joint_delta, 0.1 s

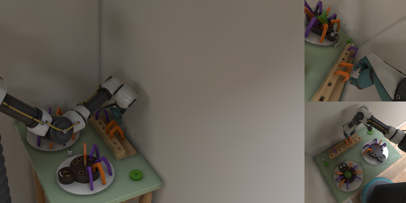R joints 32 23 69 51 -77 -65, 576 -345 129, 16 -7 -99, 59 81 4, 11, tips 15 28 124, 15 66 126, 6 44 74, -10 40 66, -21 39 60. Torso joints 460. Base. Camera -668 -1060 1156, 77 35 -54, 45 -89 7

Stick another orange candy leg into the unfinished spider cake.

R493496490496519492499t500501500i500498500m500500500r500500500l500500500 B500500500
